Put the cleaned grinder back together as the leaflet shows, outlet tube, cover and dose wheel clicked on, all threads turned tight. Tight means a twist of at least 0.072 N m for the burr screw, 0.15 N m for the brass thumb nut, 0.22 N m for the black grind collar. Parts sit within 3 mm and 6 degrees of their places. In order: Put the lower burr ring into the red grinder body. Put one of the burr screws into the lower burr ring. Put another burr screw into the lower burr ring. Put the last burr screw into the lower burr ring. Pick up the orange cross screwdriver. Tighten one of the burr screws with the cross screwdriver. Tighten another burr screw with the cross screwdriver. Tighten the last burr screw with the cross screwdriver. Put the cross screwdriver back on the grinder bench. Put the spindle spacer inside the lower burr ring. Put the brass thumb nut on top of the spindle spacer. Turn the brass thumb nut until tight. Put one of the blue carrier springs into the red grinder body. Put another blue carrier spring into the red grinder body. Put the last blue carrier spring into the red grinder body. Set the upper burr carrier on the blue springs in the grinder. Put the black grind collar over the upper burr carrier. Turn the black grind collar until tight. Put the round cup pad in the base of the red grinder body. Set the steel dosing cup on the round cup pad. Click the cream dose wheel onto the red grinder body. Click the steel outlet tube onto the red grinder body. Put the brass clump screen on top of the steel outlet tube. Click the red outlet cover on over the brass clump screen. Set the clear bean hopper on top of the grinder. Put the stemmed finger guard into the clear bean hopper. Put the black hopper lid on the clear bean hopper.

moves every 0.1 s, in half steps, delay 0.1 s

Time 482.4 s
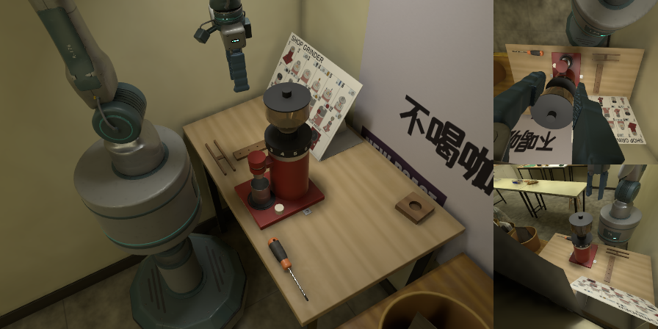C547 R478636451500600500478500598050e386552445

hold
hold
hold
hold
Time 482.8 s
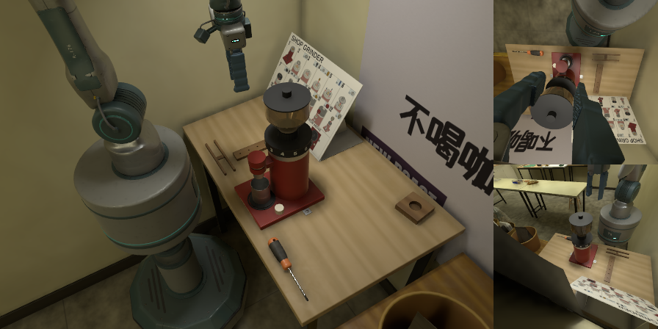C547 R478636451500600500478500598050e386552445

done
